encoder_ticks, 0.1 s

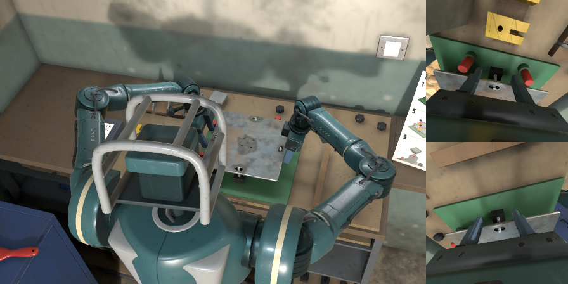R joints 80 34 -88 79 -88 76 134, 539 -137 85, -1 22 -97, -100 0 1, 64. L joints 97 30 -116 79 -69 61 132, 539 135 87, 0 -22 -98, 100 0 0, 64. Torso joints 489. Base. Camera -429 -300 1280, 60 26 -76, 30 -95 -9
2957,2429,1050,2947,1045,2915,3573,64,3157,2391,732,2951,1260,2744,3548,64,489,0,0,2048

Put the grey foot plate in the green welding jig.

2950,2425,1063,2960,1057,2886,3584,64,3151,2389,746,2963,1271,2717,3556,64,490,0,0,2048
